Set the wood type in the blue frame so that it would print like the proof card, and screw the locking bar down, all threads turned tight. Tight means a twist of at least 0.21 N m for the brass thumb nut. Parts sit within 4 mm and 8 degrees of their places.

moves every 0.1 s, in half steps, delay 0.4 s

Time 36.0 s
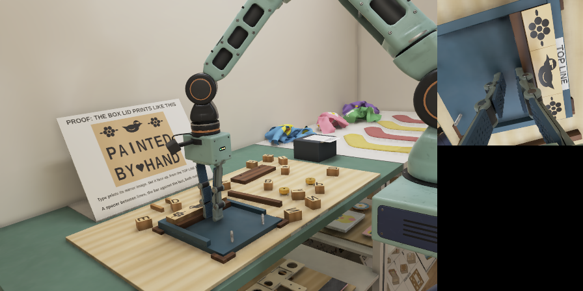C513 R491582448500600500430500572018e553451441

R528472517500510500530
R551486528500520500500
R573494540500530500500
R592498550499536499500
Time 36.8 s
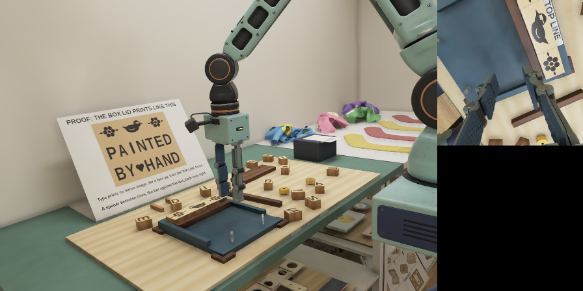C513 R504573454499600500445499583047e565443437

R610504560500542497500
R610504560500544497500
R609504558501544499500
R597506552501538499500
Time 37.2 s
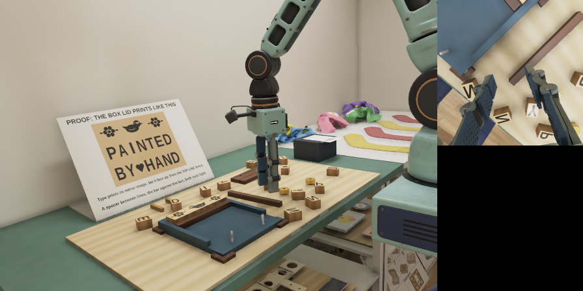C513 R529573467499600500475500597048e577438435

R583508544499532499500
R558506533500524497500
R537504520501514499500
R518502510501506499500
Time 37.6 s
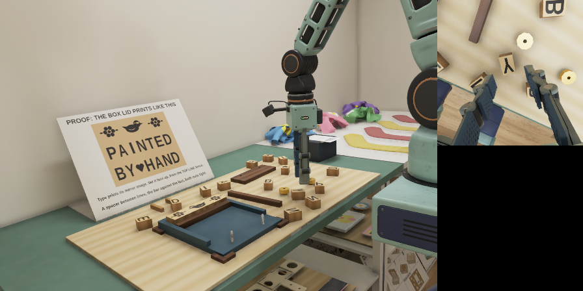C513 R555574480499600500510500599048e587436435

hold
hold
hold
hold
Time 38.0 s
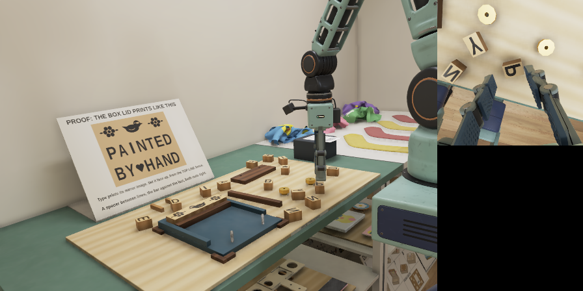C513 R564575485499600500523501597048e589436437

hold
R496516504
R496532507
R497536506
R500526503500500500480
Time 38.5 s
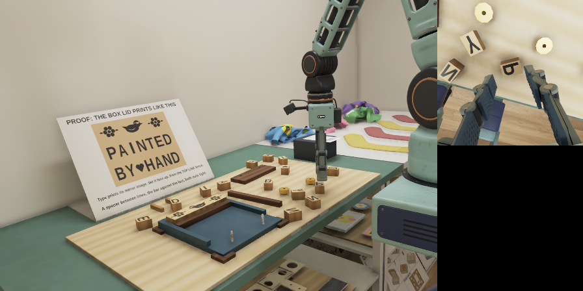C513 R564575485500600500523500597048e589436437

R500514500
hold
hold
hold
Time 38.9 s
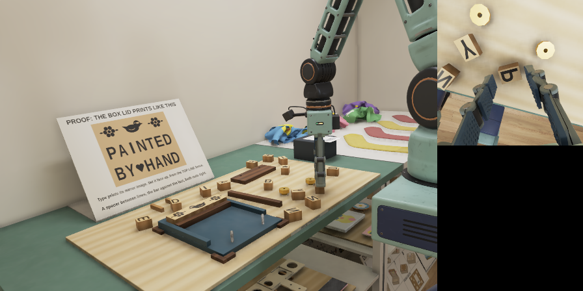C513 R563580486500600500523500597048e587439442

hold
R500496500500500500493
R500478500
R499460499500502500500
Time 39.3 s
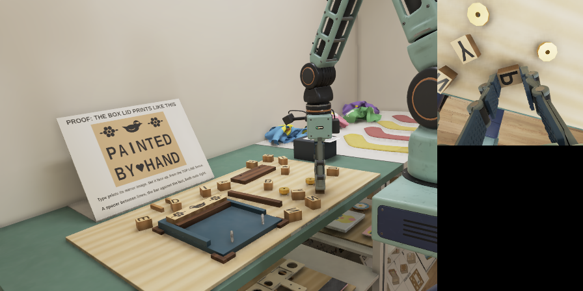C513 R563582486500600500523500597033e586439444

R490450496500512500504
R476454490500524500500
R456470482500542500500
R439486473500560500500
R424494466500578500500
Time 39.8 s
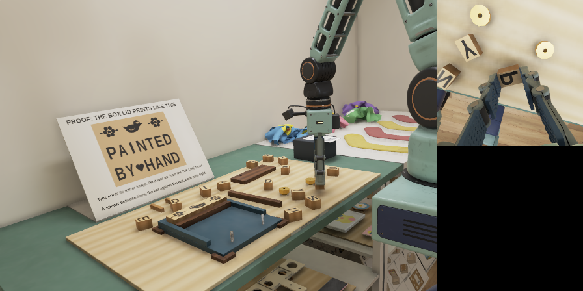C513 R563576486500600500524500597033e588437437

R412496460499590501500
R407498457499594501500
R404500457500596503500
R407500457500594503500
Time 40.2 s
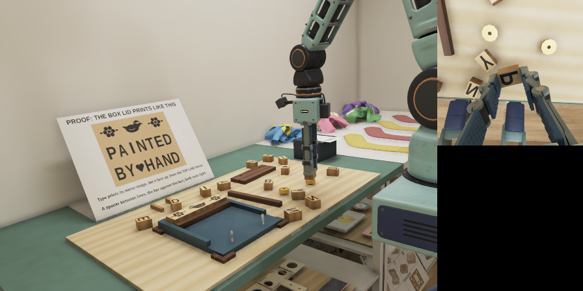C513 R555571482500600500552500586033e586436433

R408500459500594503500
R408502459500594503500
R408504459499594501500
R417506462499586501500
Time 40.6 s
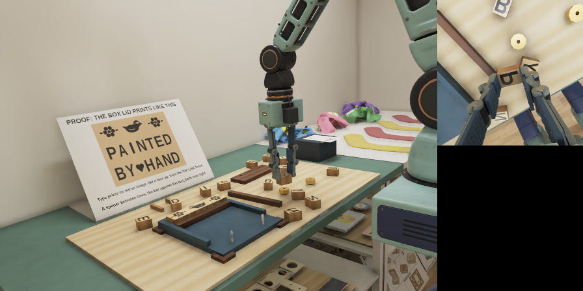C513 R535570474501600500594499533033e577437431

R432506469501572501500
R449506477501552501500
R469504486500532503500
R486502494499516501500
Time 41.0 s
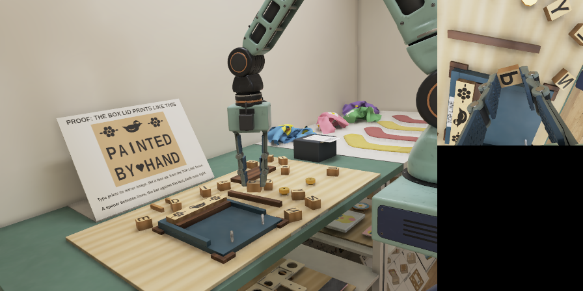C513 R512570464501600500590499457033e563441428

hold
hold
hold
R500514500
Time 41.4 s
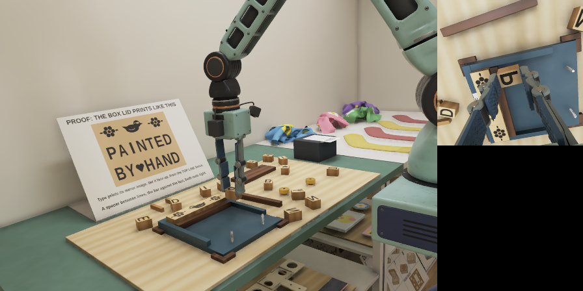C513 R503572460500600500571500430033e558443426

R501528499
R501530501501498501500
R501524501
R500520503
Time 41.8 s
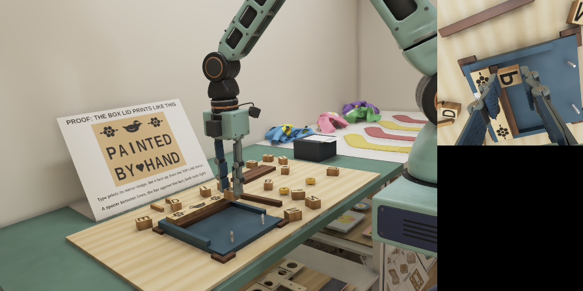C513 R502572460500600500570500428033e557444426

R500514506
hold
hold
hold
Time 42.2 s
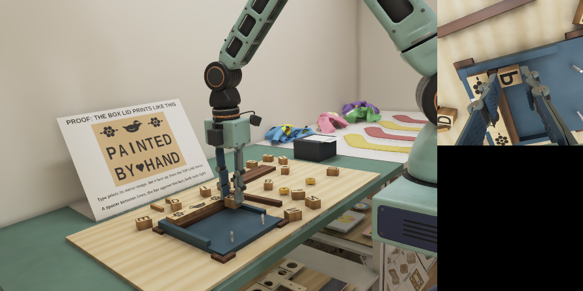C513 R503578460500600500570500429033e554446427

R500500500500500500510
R500500500499500499504
hold
hold
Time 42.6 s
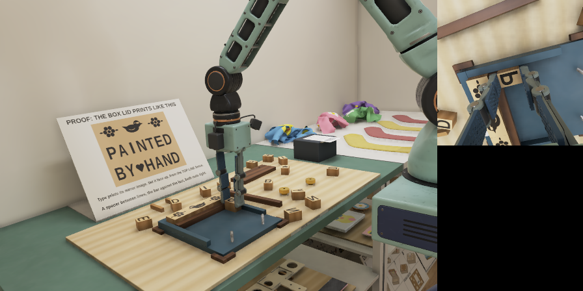C513 R503579461500600500570500429033e554446428

R500498500
R500482500
R500468503
R499468516500488500500
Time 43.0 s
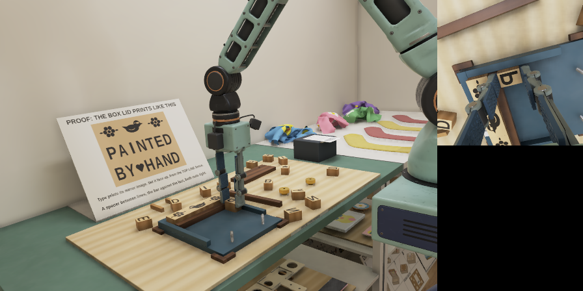C513 R503579461500600500570499429037e554446428

R496478535500474500511
R491492565500454500500
R490498592500432500500
R487502617500414500500
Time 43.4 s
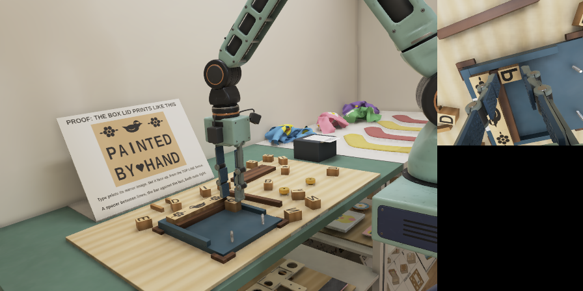C513 R502574462500600500573500431037e556444428

R486506630500404500500
R486510627500408500500
R489510607501422501500e503546579
R491508574501444501500
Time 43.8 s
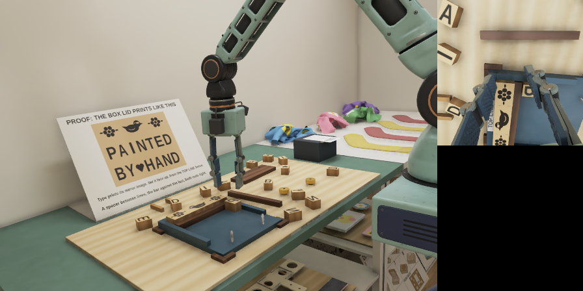C513 R501573477500600500593500464048e556447435

R496508547501464501500
R496506521501482501500
hold
hold
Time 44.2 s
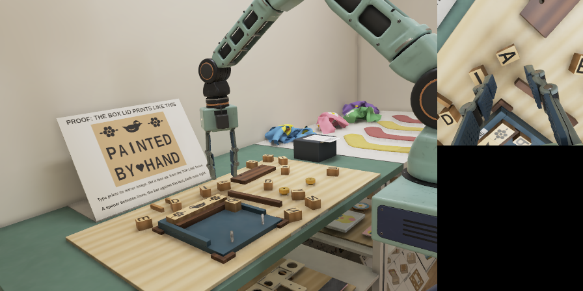C513 R498575504501600499596500530048e555459456

hold
hold
hold
hold
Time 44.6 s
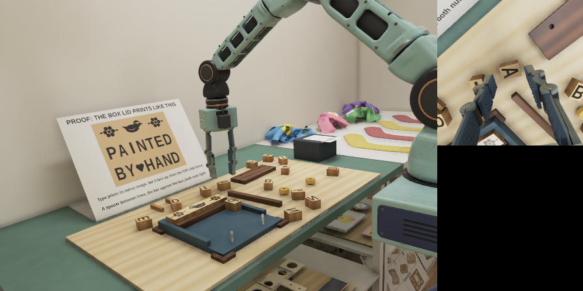C513 R498575507500600499593500537048e555461458

hold
R500516500
R500530503500498500500
R500534503
R500524503500500500480
R500512500
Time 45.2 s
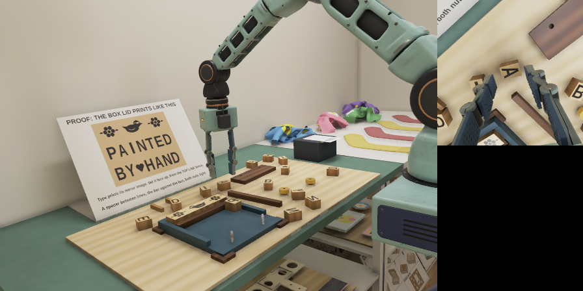C513 R498576507500600500593500537048e555460458

hold
R500500500
hold
hold
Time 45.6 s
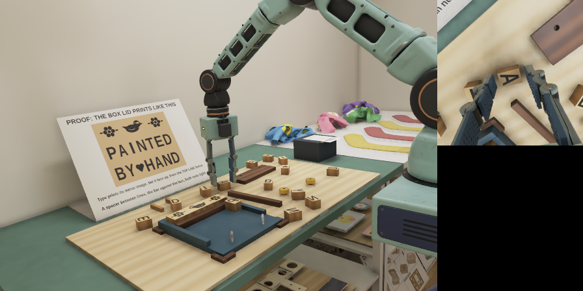C513 R498582507500600499593500538046e553463460

R500496500500500500493
R500478500
R499460499500498500500
R500450489500488500504
R501454476500474500500
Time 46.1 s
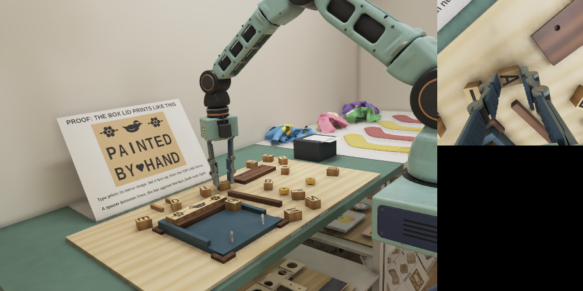C513 R498582507500600500593500538033e553463460

R501468456500454500500
R500484438500434500500
R502494422501414499500
R502496411499402499500
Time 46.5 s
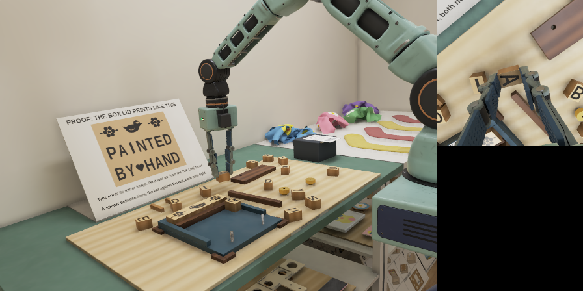C513 R498572504500600500588500547033e556458456

R502498405499398499500
R502500402499396499500
R502500405500398500500
R500502407500400500500
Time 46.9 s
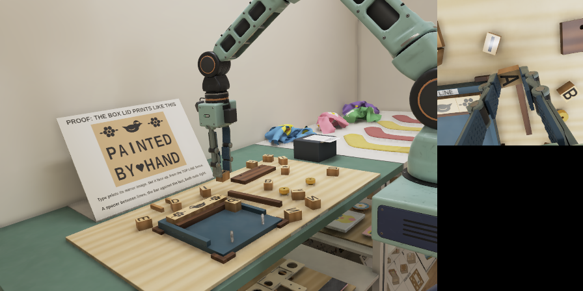C513 R498570491500600501554500584033e560453452

R502506414499408499500
R500506429499424499500
R501506451497444500500
R501504467497466500500e504500507
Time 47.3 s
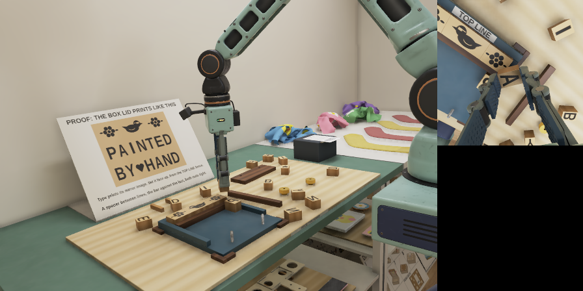C513 R498570467500600501469499595033e565447447

R500502486500484500500e503502508
Re500502503
hold
R500500500
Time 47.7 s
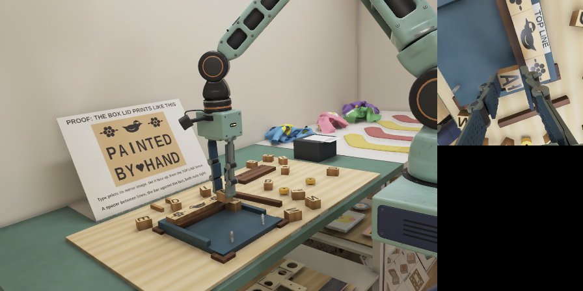C513 R498571456500600500433500575033e566446446

R500502500
R501516501
R504530504
R504532504
R501524504
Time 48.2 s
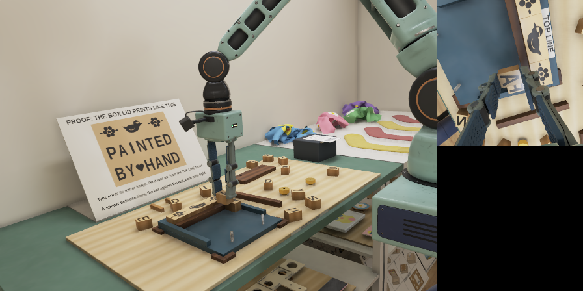C513 R498572455500600500430500572033e566447446

R499518504500502500500
R500512506
R501506504
hold
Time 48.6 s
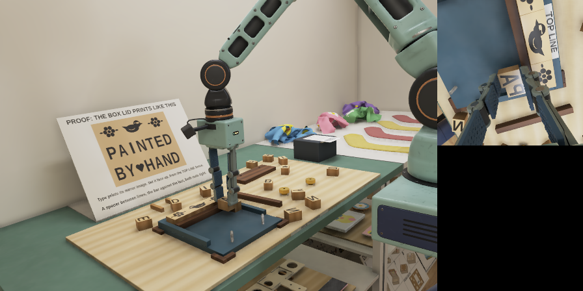C513 R499577456500600500430500572033e563449449

R500502500
hold
R500502500500500500510
R500502500500500500504
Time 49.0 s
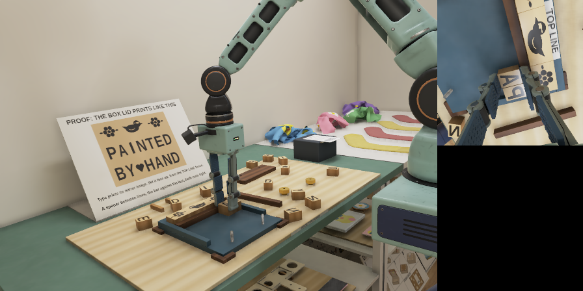C513 R499579457500600500431500572033e563450449

hold
hold
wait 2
R500496500
R500482500
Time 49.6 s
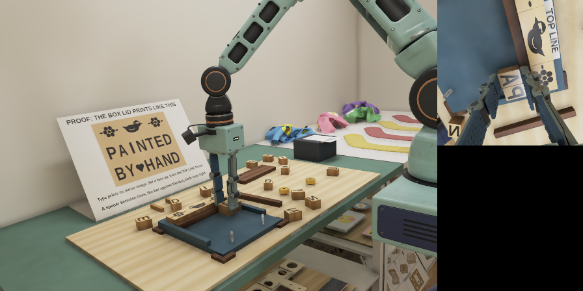C513 R499579457500600500431500572036e563450449

R499468504
R493468521500506500500
R483480545500514500511
R469492585500528500500
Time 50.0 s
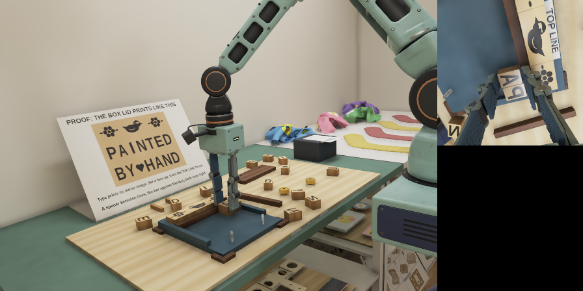C513 R499578457500600500431500572037e563449449

R456500617500538500500
R450506631500542500500
R455510624500540500500
R465512598501532501500
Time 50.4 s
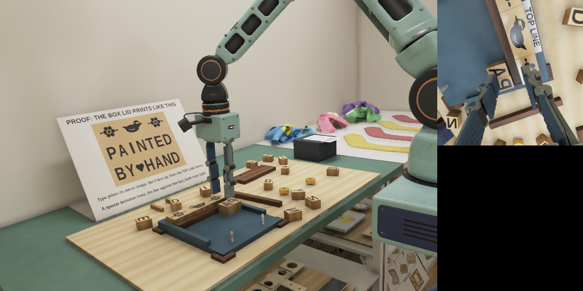C513 R495573467500600500439500579047e563451451

R477512562501520501500
R489506528501510501500
hold
hold
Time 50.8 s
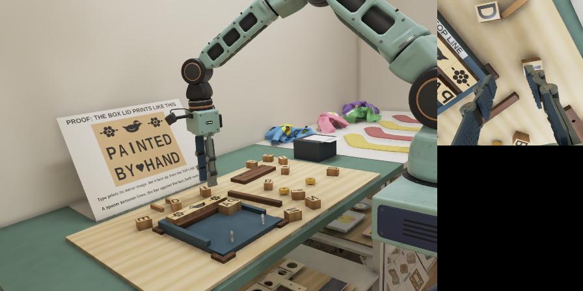C513 R486575493501600499465501593048e556463462

hold
R497516503
R497530506500498500500
R499532504
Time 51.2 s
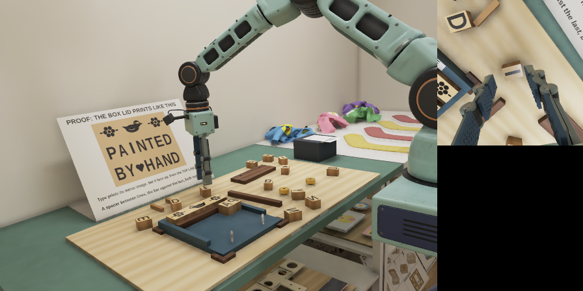C513 R485575496500600499469501595048e555466463

R499524501
R499514499501500501500
hold
hold
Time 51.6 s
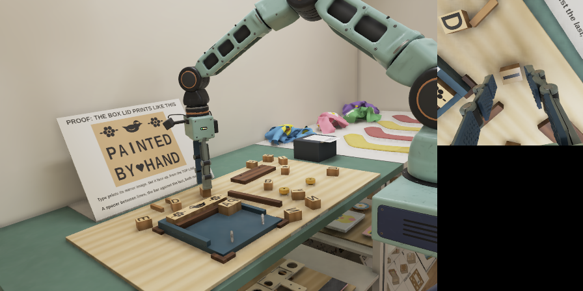C513 R484580497500600499468501595048e553468465

R500500500500500500480
R500500500
hold
hold
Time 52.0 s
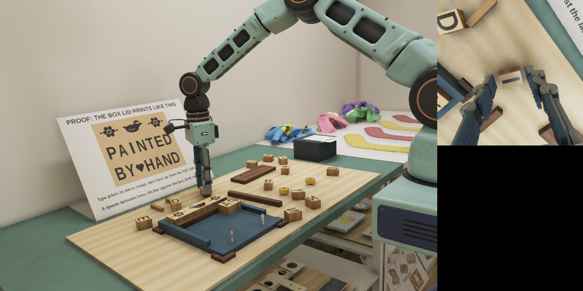C513 R484582497500600500468500595048e553469465

hold
hold
R500496500500500500493
R500478500
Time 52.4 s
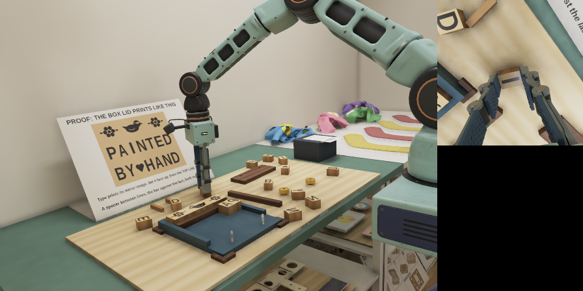C513 R484582497500600500468500595033e553469465

R501458499
R503450489500496500504
R506452475500492500500
R511468452500486497500
R516484431499480499500
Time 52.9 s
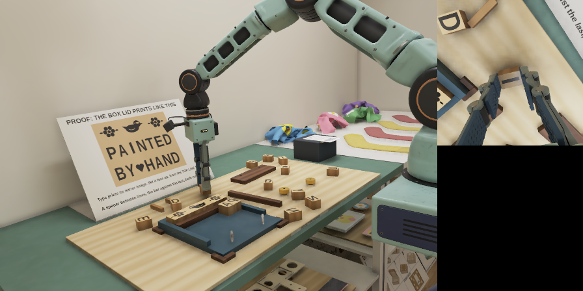C513 R484578497500600500468500595033e554466464

R519494411500476500500
R523496401500474500500
R524498394499472499500
R524502397499470499500e518472470
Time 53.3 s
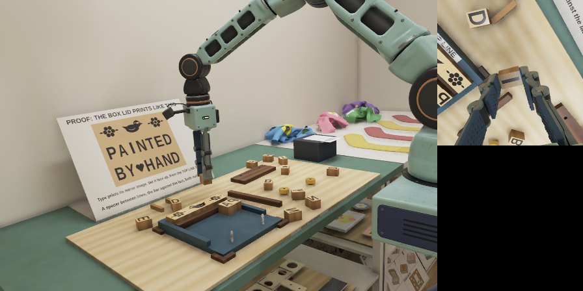C513 R486571489500600500460500592033e557461460

R521504405499474499500
R519506422499478499500
R511506443497484500500
R507506465497490500500
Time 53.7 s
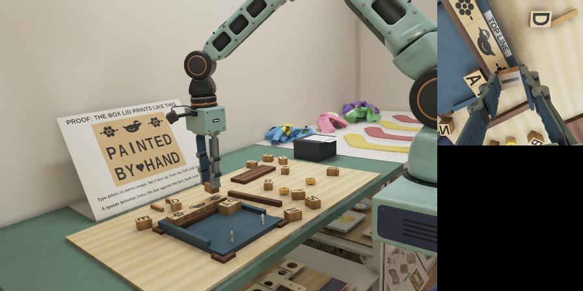C513 R491570465500600501440499580033e562451450

R503504483
hold
hold
R501500501
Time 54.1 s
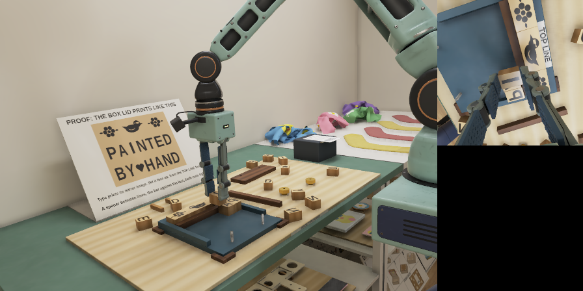C513 R494571452500600500431500572033e563448446

R501502501
R501514501
R500528503
R500530503
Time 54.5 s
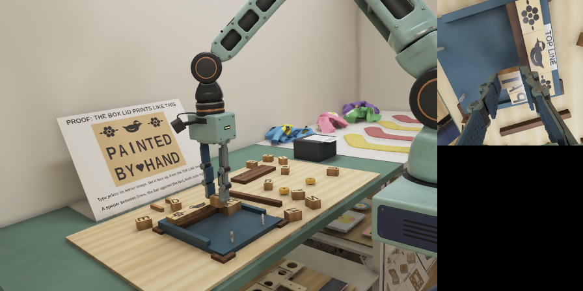C513 R494572451500600499430500572033e563448446

R500526503
R500518503
R499514504
R500506503
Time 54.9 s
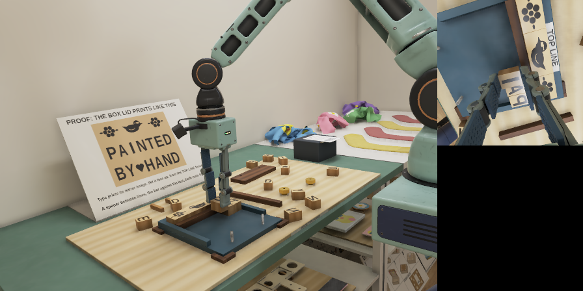C513 R494576452500600499430501572033e561450448

hold
hold
R501502501501500499510
R500502500500500500504
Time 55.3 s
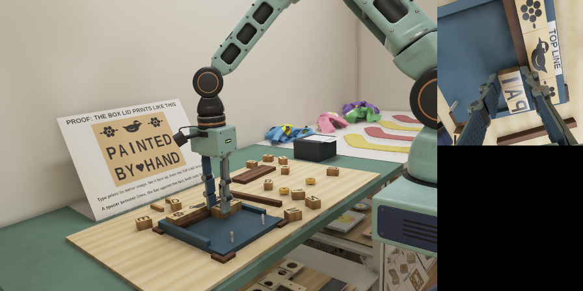C513 R494579452500600499430500572033e560451448

hold
hold
R500490500
R500472500
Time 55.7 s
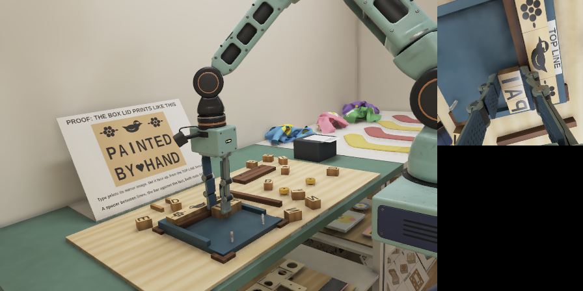C513 R494579452500600500430500572037e559451448

R508466500500494500500
R523474497501482499500
R547486493501464499511
R572496487500444500500
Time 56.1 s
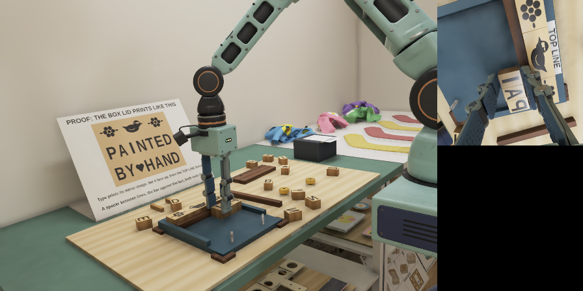C513 R494577452500600500430500572037e561450448

R598500485500426500500
R616504480500412500500
R620508479500410500500
R610512483499418499500
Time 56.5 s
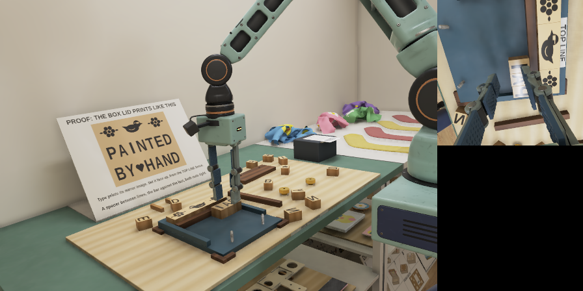C513 R504573451500600500414500551046e569445446

R583512487500434497500
R555510490500456497500
R531506494499476499500
R513504499499490499500
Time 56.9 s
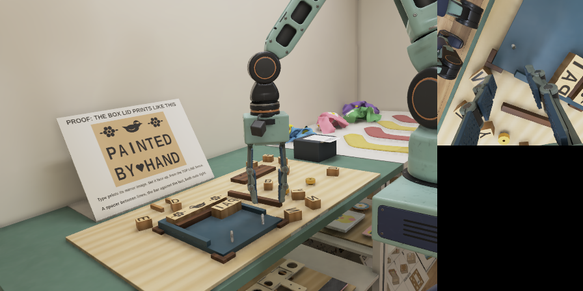C513 R529575446499600500401499490048e586438440

hold
hold
hold
R500514506
